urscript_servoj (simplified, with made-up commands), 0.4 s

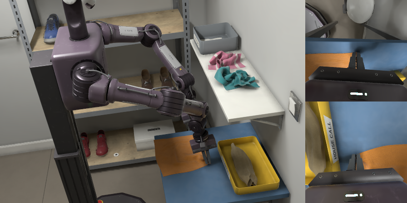R joints 77 15 -123 69 -54 -14 59, 527 -146 23, 17 -17 -97, -98 0 -17, 3. L joints 76 19 -122 73 -38 -6 54, 526 73 21, 17 -18 -97, 98 0 17, 2. Torso joints 858. Base. Camera 240 -1318 1207, 4 82 -57, 99 -12 -9
right: servoj([1.3380, 0.2644, -2.1472, 1.2111, -0.9500, -0.2456, 1.0321])
right: rq_move(249)
left: servoj([1.3202, 0.3359, -2.1212, 1.2736, -0.6549, -0.1023, 0.9498])
left: rq_move(251)
set_torso([0.858])
set_base([0.000, 0.000, 0.0000])

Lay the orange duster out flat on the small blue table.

right: servoj([1.3347, 0.2816, -2.1471, 1.1599, -0.8931, -0.2164, 0.9664])
right: rq_move(235)
left: servoj([1.3066, 0.2996, -2.1126, 1.1716, -0.6475, -0.0627, 0.9169])
left: rq_move(228)
set_base([0.000, 0.000, 0.0003])
